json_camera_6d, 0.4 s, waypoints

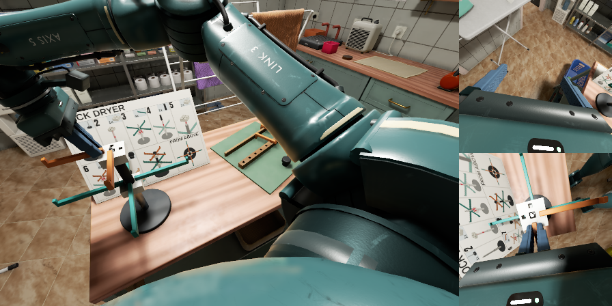R -293 -8 405, 24 63 74, 42 62 -66, 8. L -560 259 56, -62 15 77, 59 -55 59, 110. Base. Head -43 44. Camera 554, 0 -72 -69
{"right": {"position": [-0.293, -0.008, 0.405], "rotation": [0.878, -0.466, 0.114, 0.417, 0.624, -0.660], "gripper": 0.008}, "left": {"position": [-0.560, 0.259, 0.056], "rotation": [-0.509, -0.821, -0.258, 0.593, -0.552, 0.587], "gripper": 0.110}, "base": [0.000, 0.000, 0.000], "head": [-0.759, 0.760]}

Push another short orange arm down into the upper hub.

{"right": {"position": [-0.293, -0.003, 0.411], "rotation": [0.877, -0.467, 0.113, 0.417, 0.625, -0.660], "gripper": 0.000}, "left": {"position": [-0.560, 0.259, 0.056], "rotation": [-0.509, -0.821, -0.258, 0.593, -0.552, 0.587], "gripper": 0.110}, "base": [0.000, 0.000, 0.000], "head": [-0.759, 0.760]}
